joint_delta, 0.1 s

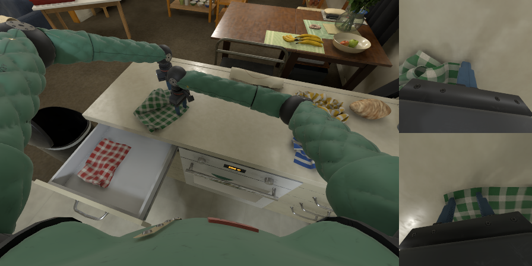R joints 61 17 -78 90 -118 93 13, 742 98 927, -1 0 -100, -84 54 0, 49. L joints 89 28 -116 73 97 -63 -116, 922 181 927, 0 0 -100, 35 -94 0, 0. Torso joints 831. Base. Head 0 55. Camera 133 1 1582, 57 0 -82, 0 -100 0

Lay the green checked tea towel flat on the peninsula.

R499499499498498498499500 L498500500499499502500500
